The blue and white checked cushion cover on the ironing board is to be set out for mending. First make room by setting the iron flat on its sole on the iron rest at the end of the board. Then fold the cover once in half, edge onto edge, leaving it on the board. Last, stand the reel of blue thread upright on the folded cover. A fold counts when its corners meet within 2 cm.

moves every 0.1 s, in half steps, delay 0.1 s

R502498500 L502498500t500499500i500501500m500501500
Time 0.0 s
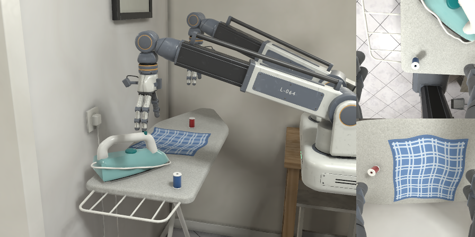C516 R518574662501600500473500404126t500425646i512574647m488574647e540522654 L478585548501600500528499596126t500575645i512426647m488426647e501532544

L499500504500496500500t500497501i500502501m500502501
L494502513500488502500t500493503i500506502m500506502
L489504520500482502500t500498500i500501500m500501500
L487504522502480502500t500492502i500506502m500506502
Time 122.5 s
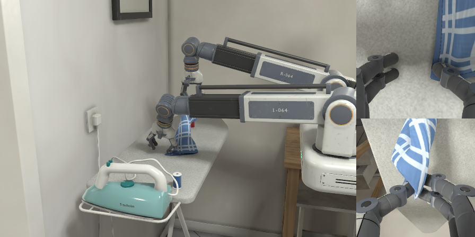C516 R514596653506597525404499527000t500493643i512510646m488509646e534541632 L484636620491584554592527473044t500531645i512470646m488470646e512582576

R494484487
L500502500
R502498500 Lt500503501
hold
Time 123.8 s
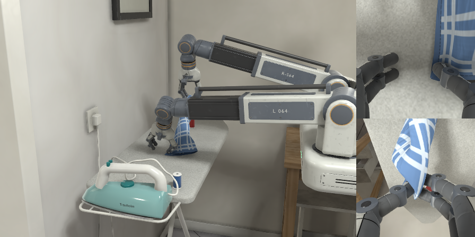C516 R513593651508595529404500527000t500493643i512510646m488509646e533541631 L484636620492583556593527474045t500532646i512470646m488470646e511583575

R494534545474500514500
R493540551468498518500
R497544551471498522500
R498546547473498524500
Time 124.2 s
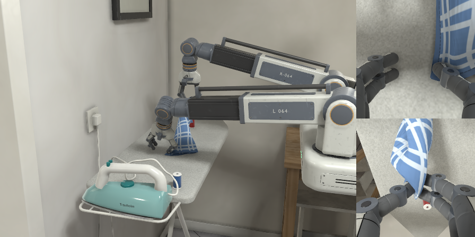C516 R511601660497599510404494527000t500493643i512510646m488509646e538546649 L484636620492583556593527474045t500531646i512470646m488470646e511583575

R502548542480498529500
R505550538484498534500
R510552531487500536500
R514550526488500534500
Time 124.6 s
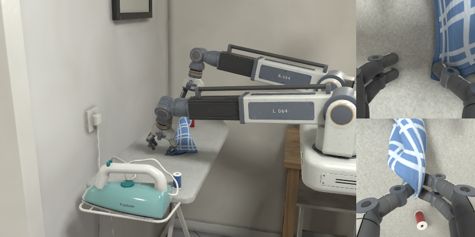C516 R511612668476597495406478528000t500493643i512510646m488509646e550557661 L484636620492583556593527474045t500531646i512470646m488470646e511583575

R520542517491500521500
R529534506491502509500
R534528497491502505500 Lt500502500
R535526491490502503500
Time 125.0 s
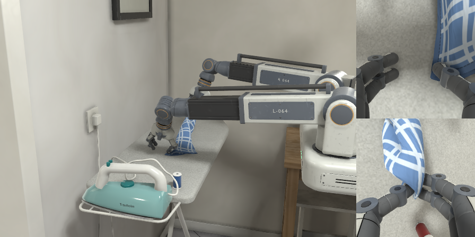C516 R515620671463592489410468530000t500493643i512510646m488509646e558565665 L484636620492583556593527474045t500531646i512470646m488470646e511583575

R535524489492502501500
R535524487492502499500
R535522487492502497500
R532520486492502497500
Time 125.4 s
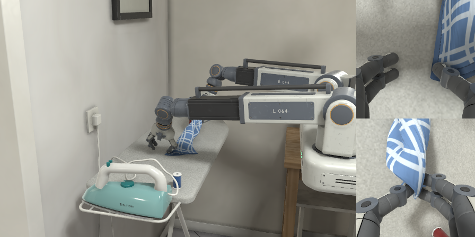C516 R522626669462591483411469534000t500493643i512510646m488509646e566570665 L484636620491583556593527474045t500531645i512470646m488470646e511583575

R530520484491502495500
R530520484491502495500
R530518482493502495500
R528516480496502497500
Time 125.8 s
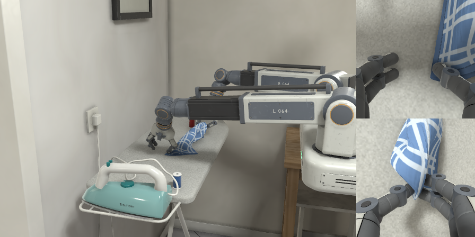C516 R529631666464591478411474537000t500493643i512510646m488509645e572575664 L484636620491583556593527474045t500531645i512470646m488470646e512583575

R526512480498502498500
R524510483
R522508483 Lt500503501
R518508483
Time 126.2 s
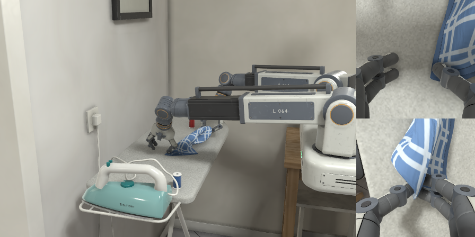C516 R535634662465591477411476539000t500493643i512510646m488509645e576577661 L484636620491583556593527474045t500531645i512470646m488470646e512583575

R511504488
R505500495
hold
hold
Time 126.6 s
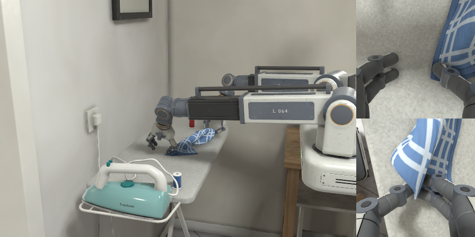C516 R537635660465591477411476539000t500492643i512510646m488509646e578577659 L484636620491583556593527474045t500532645i512470646m488470646e512583575

Lt500502501
hold
Rt500508497i500492497m500492497
Rt500506498i500494498m500494498
Rt500505498
Rt500502499i500496498m500496498
Rt500498501i500500499m500501500
Rt500494502i500503501m500504501 Lt500503501
Rt500494502i500503501m500505501
Rt500494502i500503501
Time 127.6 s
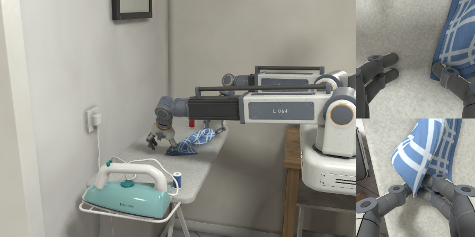C516 R537635660465591477411476539006t500489645i512512646m488511646e578577659 L484636620491583556593527474045t500531646i512470646m488470646e511583575

R500496498t500496500i500504500m500504500
Rt500497500m500504500
Rm500503500
hold
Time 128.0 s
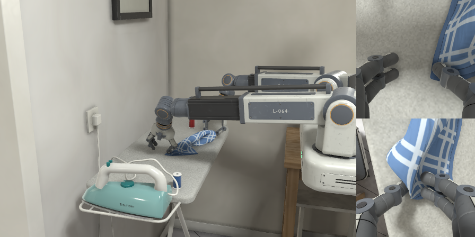C516 R537635660465591477411476539015t500483645i512515647m488515646e578577659 L484636620491583556593527474045t500531646i512470646m488470646e511583575

Rt500497500i500503500m500503500
Rt500497500i500503500m500503500
Rt500497500i500503500
hold
Rt500497500i500503500m500503500
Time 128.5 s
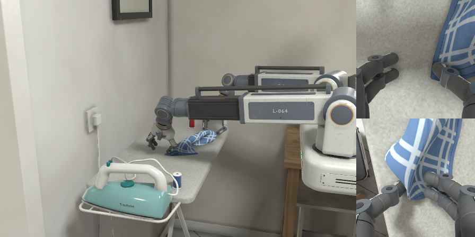C516 R537635660465591477411476539023t500479646i512519647m488519647e578577659 L484636620491583556593527474045t500531646i512470646m488470646e511583575

R500496500t500497500i500503500
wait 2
R502496502t500497500i500503500m500503500
R505486509498494502500
R511474521495486507500t500497500i500503500m500503500
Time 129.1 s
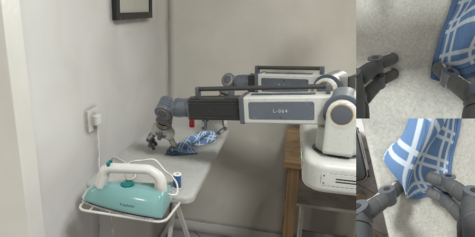C516 R537635660465591477411476539028t500477646i512522647m488522647e578577660 L484636620491583556593527474045t500531646i512470646m488470646e511583575

R514466530493482509500t500497500i500504500m500504500
R515464534493478509500t500497500
R512470531497476510500t500497500i500503500m500503500 Lt500503500
R511482523500474512500i500502500m500502500
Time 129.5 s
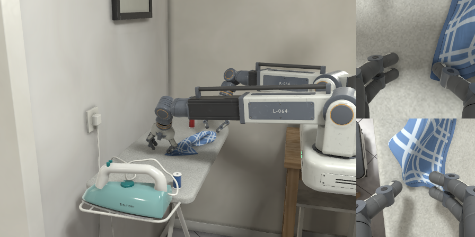C516 R539628666464588468408472529036t500473646i512526647m488526647e580573668 L484636620491583556593527474045t500531646i512470646m488470646e511583575

R508492515502470516500t500498500m500502500
R505496509504466518500i500501500
R505498507507466519500
R505498507507466521500i500501500m500501500
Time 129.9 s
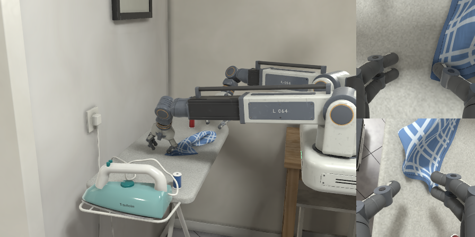C516 R540626670461583461408460505041t500470646i512528647m488528647e582574676 L484636620491583556593527474045t500532645i512470646m488470646e511583575

R505498507507466521500
R505498507507468519500
R505500507507468519500 Lt500502501
R505500507507466519500t500499500i500501500
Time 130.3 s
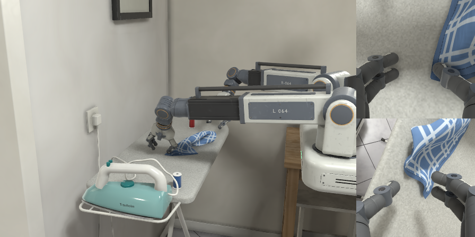C516 R541626671459580455416448484042t500470646i512529647m488529647e583575680 L484636620491583556593527474045t500532645i512470646m488470646e512583575

R505500507507466521500
R505500507507466521500
R505500509507466519500
R503500508507466519500t500499500i500501500m500501500
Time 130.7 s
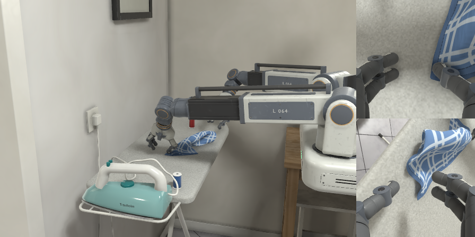C516 R542626673460575448434437460043t500469646i512529647m488529647e583578686 L484636620491583556593527474045t500531645i512470646m488470646e511583575

R503500508507466519500
R505500507505468520500
R505500507504472518500 Lt500503501
R503500506504476514500
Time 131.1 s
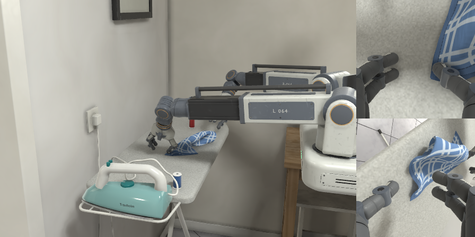C516 R543627675462572442452431445044t500469646i512530647m488530647e582580690 L484636620491583556593527474045t500531645i512470646m488470646e511583575

R500500502503486508500
R500498500
hold
hold
